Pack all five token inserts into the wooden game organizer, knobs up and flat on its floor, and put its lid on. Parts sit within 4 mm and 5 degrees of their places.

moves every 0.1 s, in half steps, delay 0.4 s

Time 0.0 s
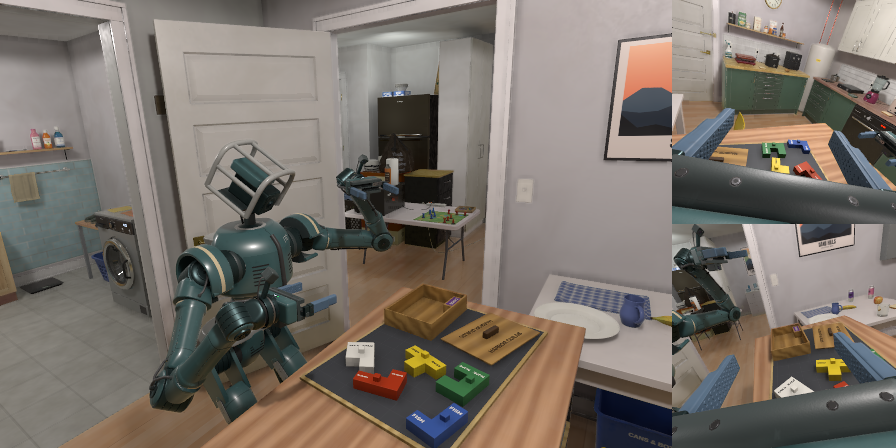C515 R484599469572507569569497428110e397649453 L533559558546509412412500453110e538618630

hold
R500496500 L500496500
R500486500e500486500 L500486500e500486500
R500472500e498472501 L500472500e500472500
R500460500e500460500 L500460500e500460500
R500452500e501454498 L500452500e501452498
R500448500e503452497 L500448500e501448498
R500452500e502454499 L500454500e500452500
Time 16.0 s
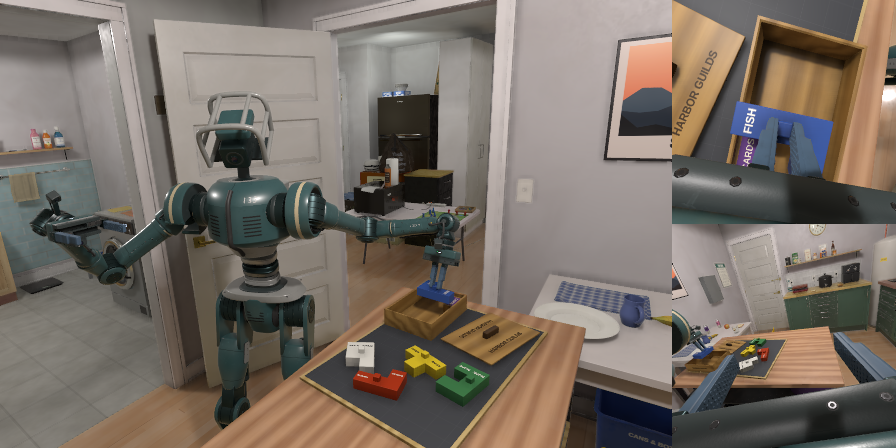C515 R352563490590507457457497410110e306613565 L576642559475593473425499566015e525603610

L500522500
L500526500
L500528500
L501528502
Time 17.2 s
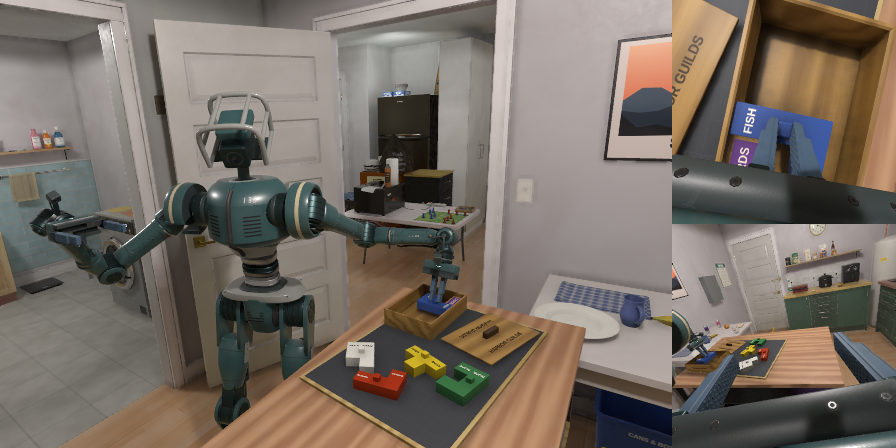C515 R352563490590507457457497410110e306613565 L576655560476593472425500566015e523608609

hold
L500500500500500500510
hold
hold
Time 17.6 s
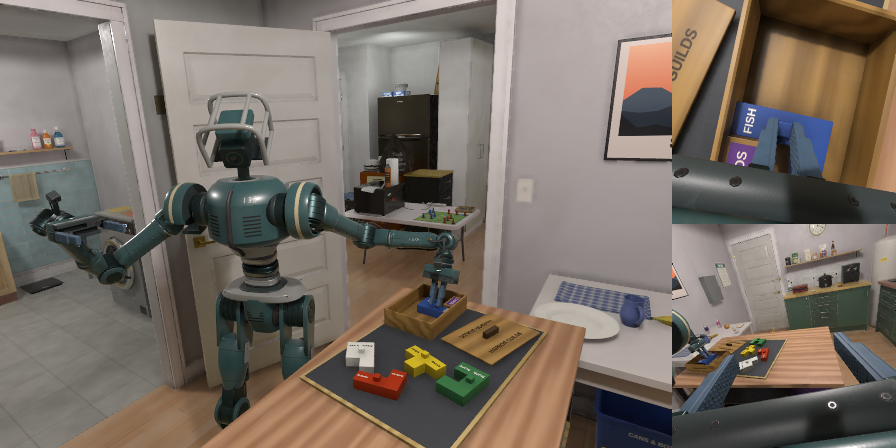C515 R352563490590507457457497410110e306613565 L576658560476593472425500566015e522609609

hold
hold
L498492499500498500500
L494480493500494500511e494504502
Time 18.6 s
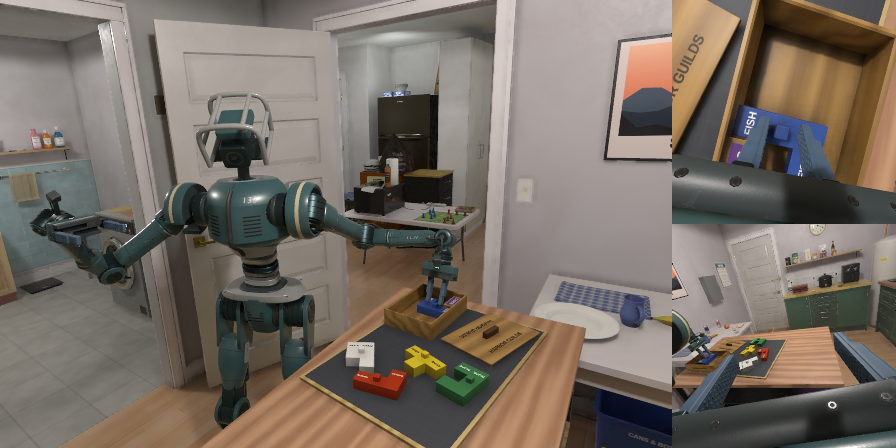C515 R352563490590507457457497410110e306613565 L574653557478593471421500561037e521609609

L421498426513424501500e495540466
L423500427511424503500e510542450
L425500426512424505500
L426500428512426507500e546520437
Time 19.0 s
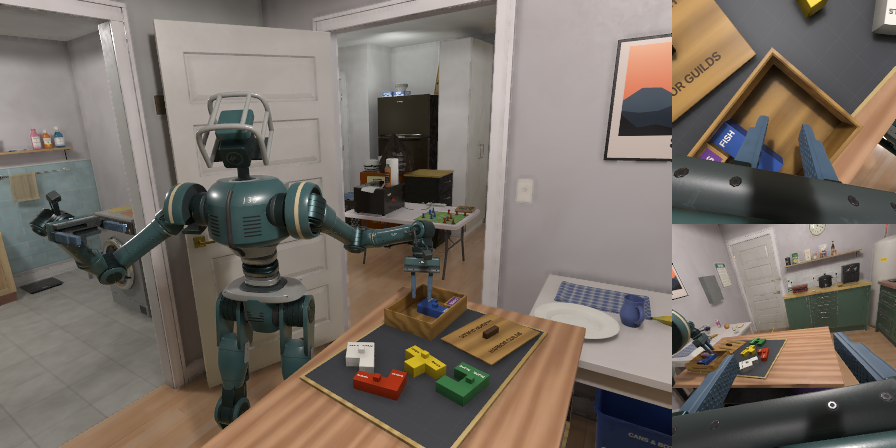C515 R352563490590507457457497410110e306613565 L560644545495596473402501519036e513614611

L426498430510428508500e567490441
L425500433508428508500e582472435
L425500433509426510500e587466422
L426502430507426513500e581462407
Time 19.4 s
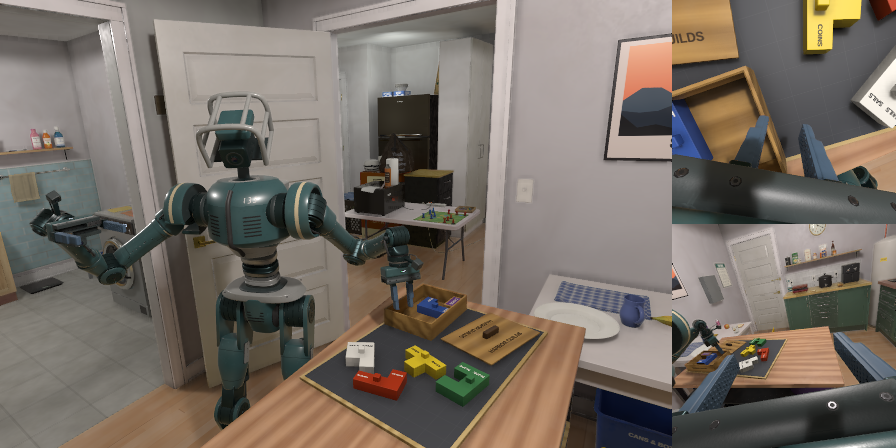C515 R352563490590507457457497410110e306613565 L543644529507598483406500465036e514623601

L429506432505428513500e570458405
L430512436504430514500e559456408
L444516451503444512500e543460429
L464518466502464508500e528466456
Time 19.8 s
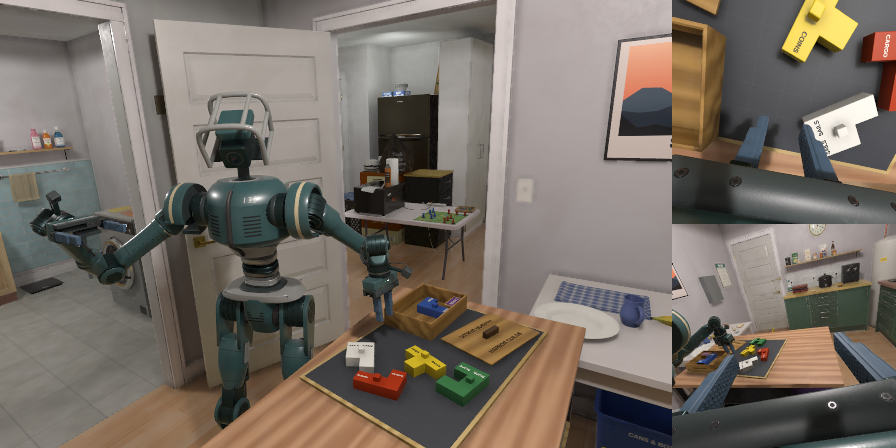C515 R352563490590507457457497410110e306613565 L527643515508599494437500422036e531619586

L481514482500482506500e515474478
L492510494499492504500e511480495
Le507488502
hold
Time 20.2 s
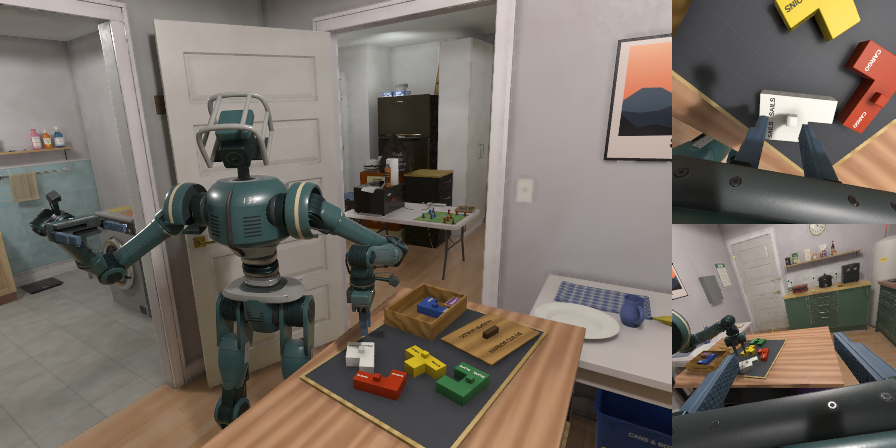C515 R352563490590507457457497410110e306614565 L513646502502600500480500402036e543610568

hold
L500504500
L501510502
L501524502
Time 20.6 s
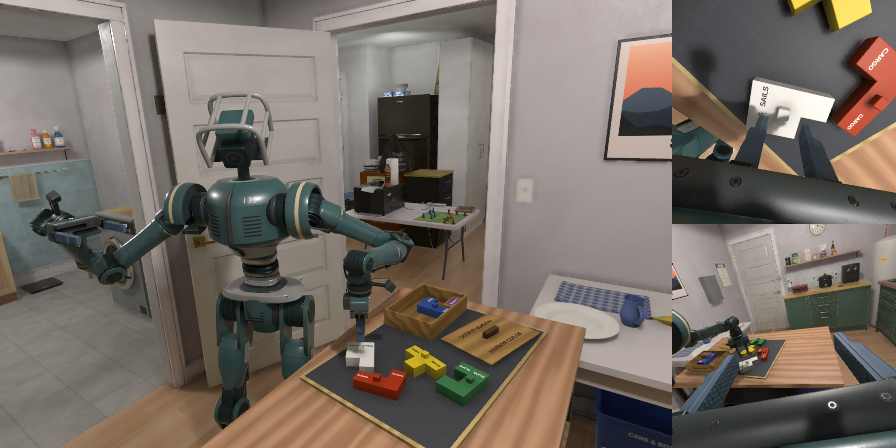C515 R352563490590507457457497410110e306613565 L511648499500600500489500401036e546606565

L500536500499500498500
L500542500
L500540500500500500490
L500528500
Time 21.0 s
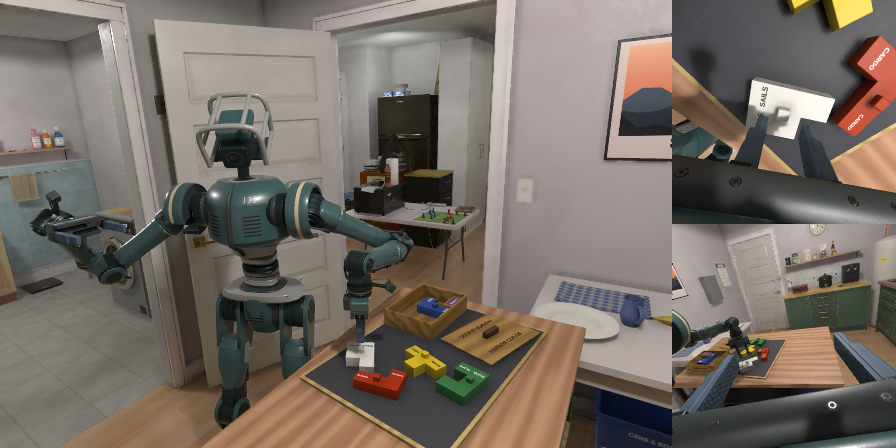C515 R352563490590507457457497410110e306613565 L511649500500600500488500401036e546606565

L500514500
L500506500
hold
hold
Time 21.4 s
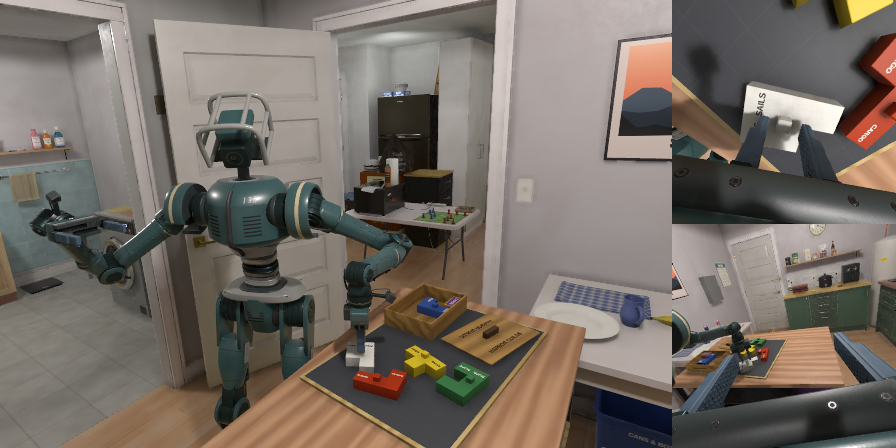C515 R352563490590507457457497410110e306613565 L511657500500600500488500401031e545607567

L500500500500500500481
hold
hold
hold
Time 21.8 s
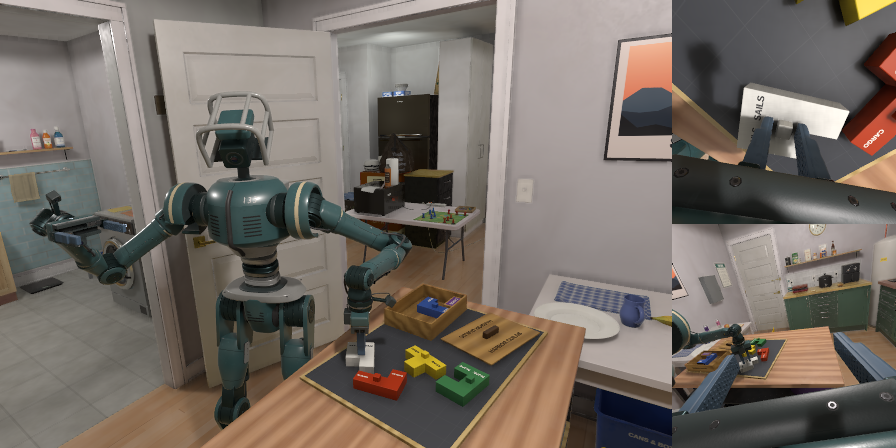C515 R352563490590507457457497410110e306613565 L511659500500600500488500401026e545607567

hold
hold
L505490503500506500500
L511478510500514500500
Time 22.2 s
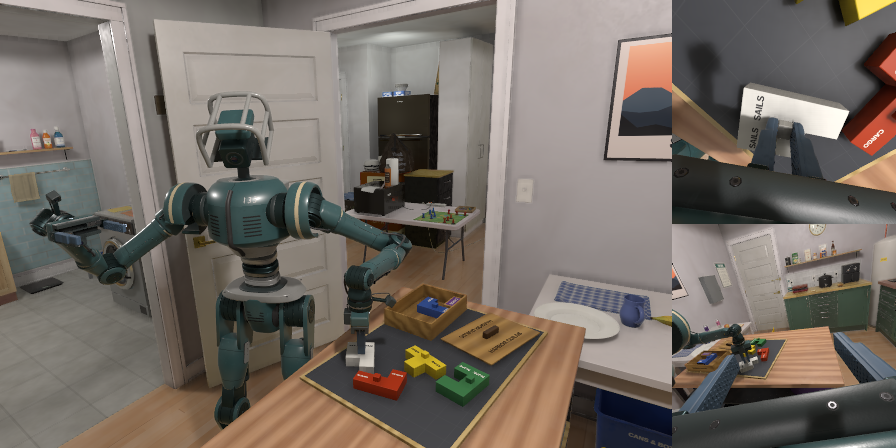C515 R352563490590507457457497410110e306613565 L511659500500600500488500401016e545607567

L521450526500532500500
L533426539500552500500
L544422549500566500500
L549434555500574500500
L552458557500578500500
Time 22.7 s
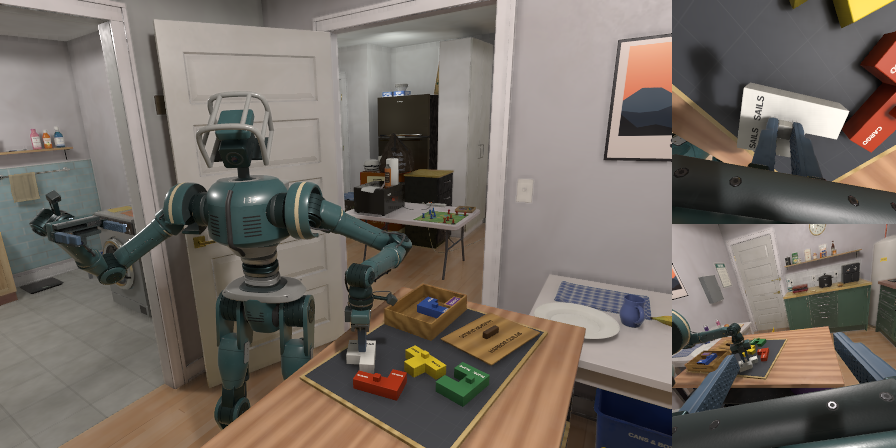C515 R352563490590507457457497410110e306613565 L512657500500600499484499401016e545606568

L552482557499578498500e471496572
L552496557501578498500e464504569
L552500557502578499500e463500565
L552500557500578500500e460504560
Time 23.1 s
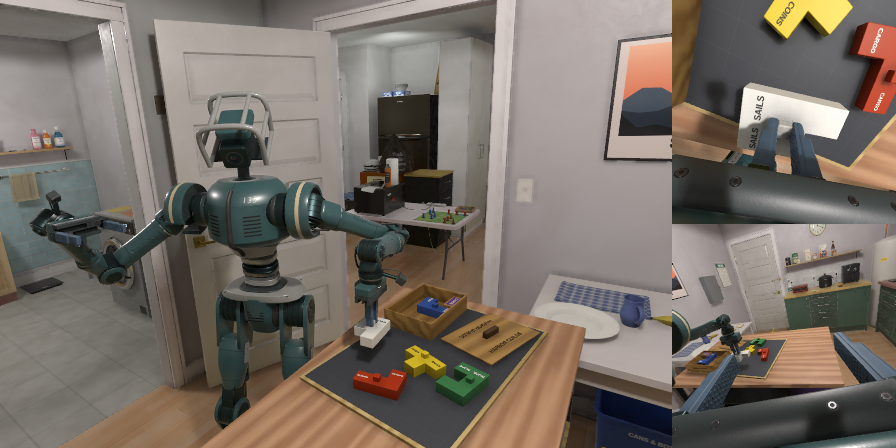C515 R352563490590507457457497410110e306613565 L520642510500600499442499418016e544602580

L552500557500578500500e461502556
L552500557500578500500e459506548
L552500557500580500500e459510540
L552500557500580500500e462506537
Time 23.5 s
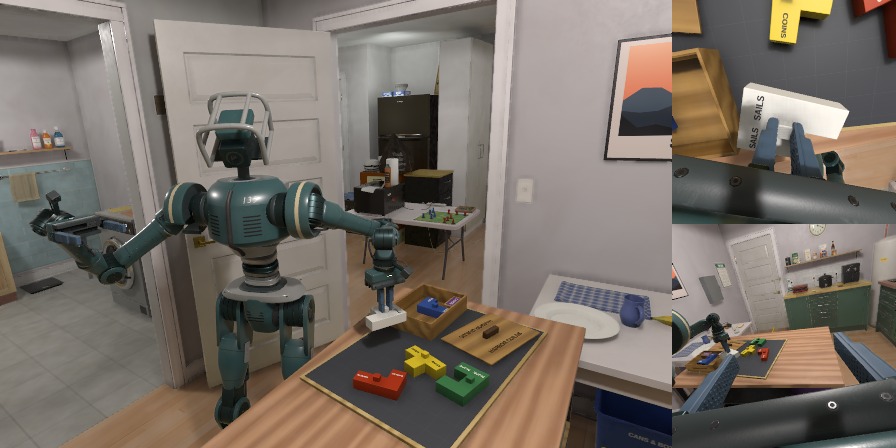C515 R352563490590507457457497410110e306613565 L532640522500600500407500463016e538601595

L549500555499576498500e468500529
L543504547499564498500e473504522
L532508537500550500500e481500515
L520510520500532500500
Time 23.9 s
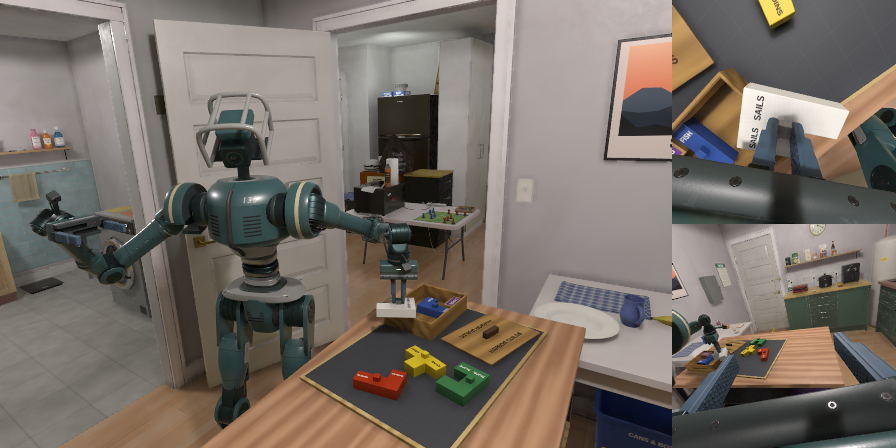C515 R352563490590507457457497410110e306613565 L543640534500600500402500519016e529603606

L508512508
L502510501502504499500
L500504500
hold
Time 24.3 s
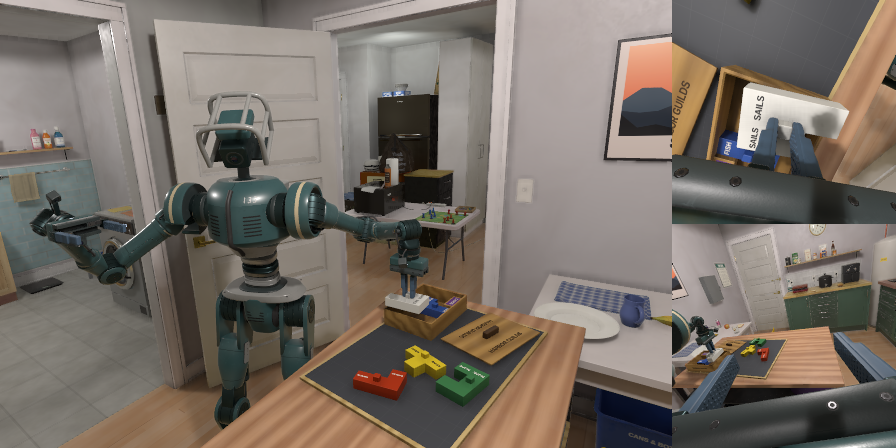C515 R352563490590507457457497410110e306613565 L552641545500600500421500561016e523603612

hold
L498502501
L498506501
L500512500e493514498
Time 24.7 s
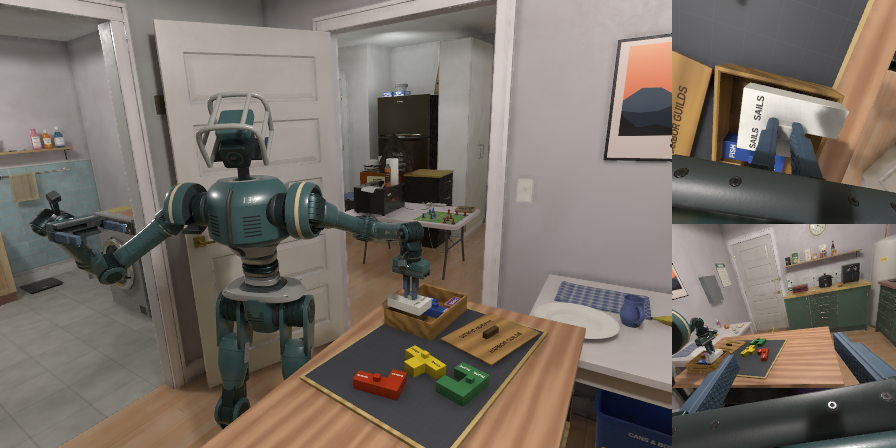C515 R352563490590507457457497410110e306613565 L553643546500600500425500566016e522603612

L500520500e488524495
L500526500499500498500e484528494
L498526501e484526494
L498526501
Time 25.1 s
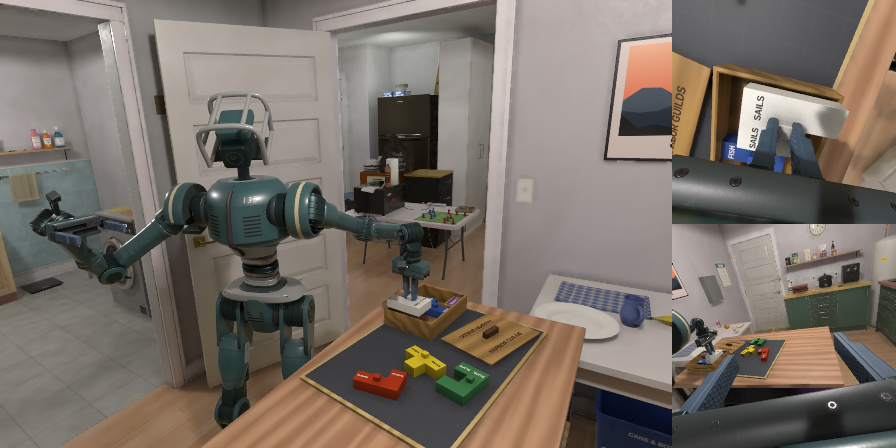C515 R352563490590507457457497410110e306613565 L553644546500600500425500566016e522603612

L500526500
L500526500
L500526500
L500524500
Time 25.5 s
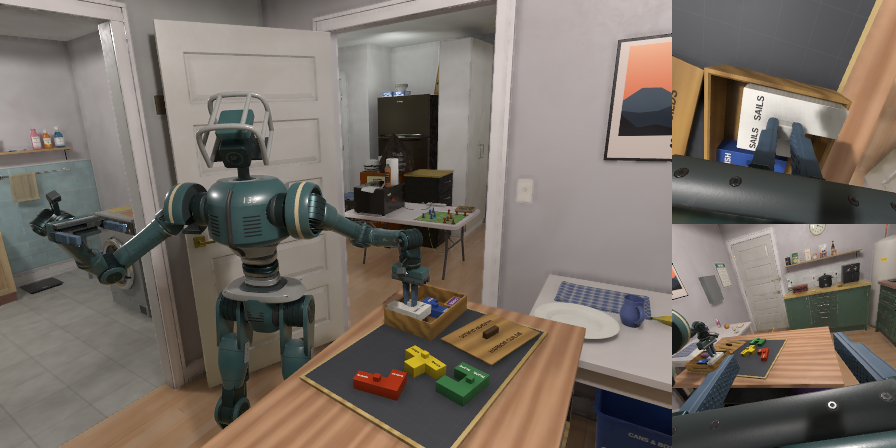C515 R352563490590507457457497410110e306613565 L553649546501600500425500566016e519608611

L500522500
L500516500
L500508500
hold
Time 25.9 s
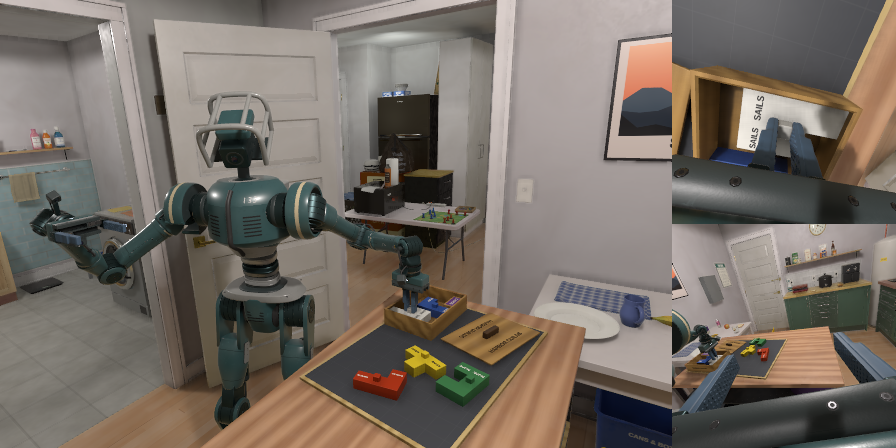C515 R352563490590507457457497410110e306613565 L553655546501600500425500566016e517610611

hold
L499502498500500500510
hold
hold
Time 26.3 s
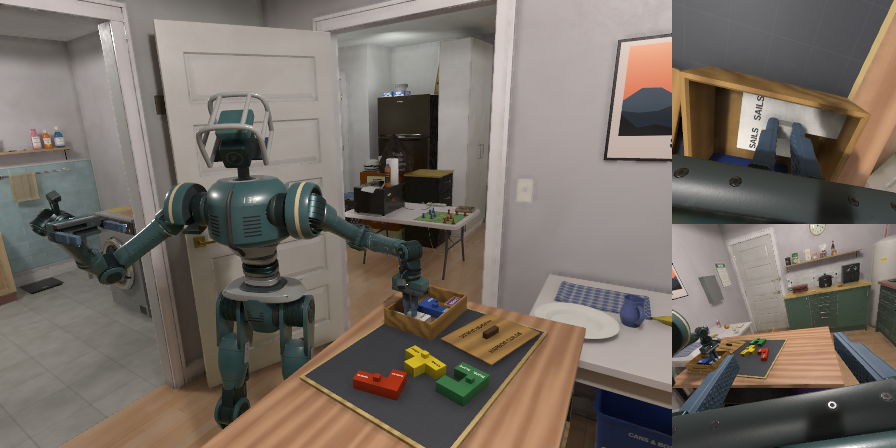C515 R352563490590507457457497410110e306613565 L553658546501600500425500566016e517611611

L500500500
L500494500
L500484500
L500464485499502502510
L503440462497506503500e537496474
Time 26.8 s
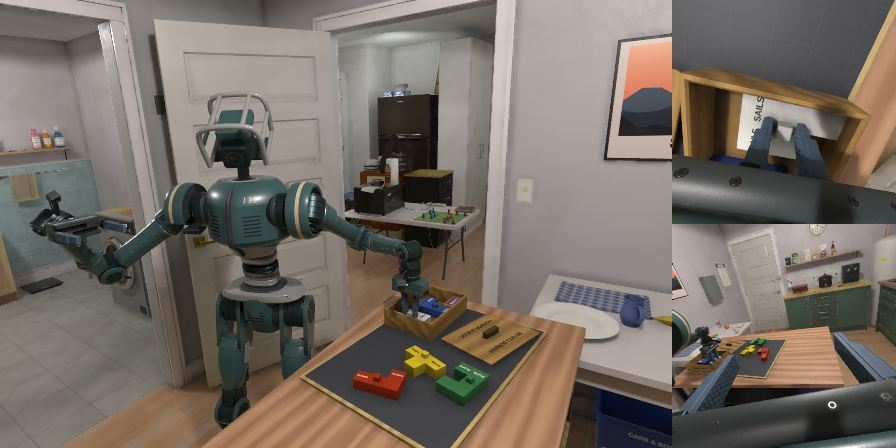C515 R352563490590507457457497410110e306613565 L553658545501600500425500566026e517611611

L504434429493512506500
L506450395492516508500
L509470376490520511500
L509488367489520513500
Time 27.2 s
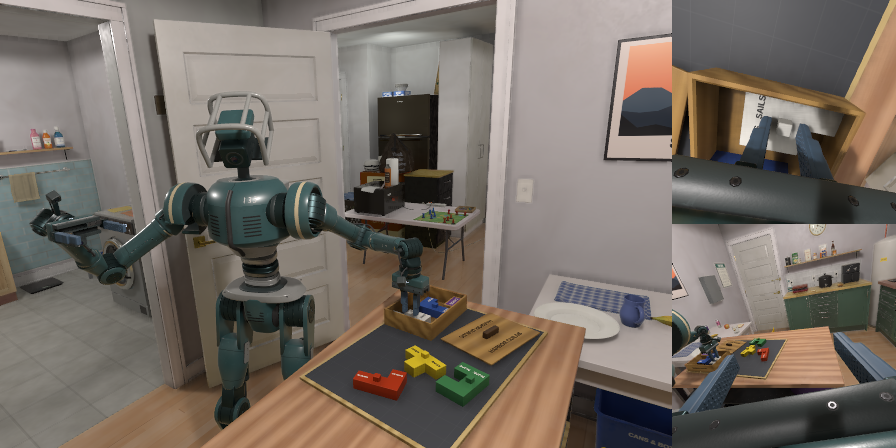C515 R352563490590507457457497410110e306613565 L553655544500600500426500567035e518610611

L507500368489520513500
L506508370490520511500e547496395
L504514389492516508500
L502520421493512506500
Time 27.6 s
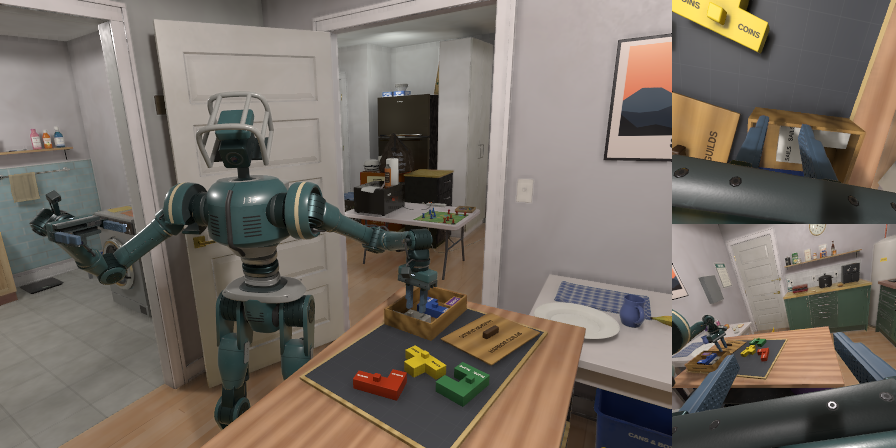C515 R352563490590507457457497410110e306613565 L554644524494600494433500575036e533610595

L501518454495506503500
L499514482497502503500
L499508496
hold
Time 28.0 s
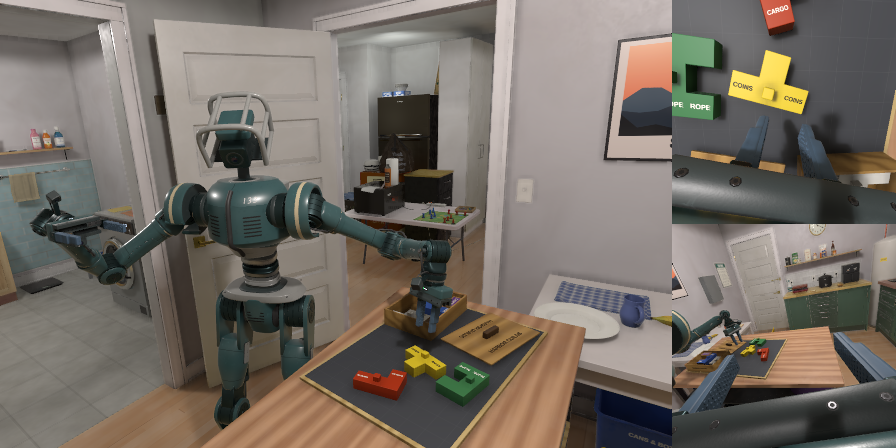C515 R352563490590507457457497410110e306614565 L555645498484598490444500583036e543608574

hold
L500500500
hold
L500502500
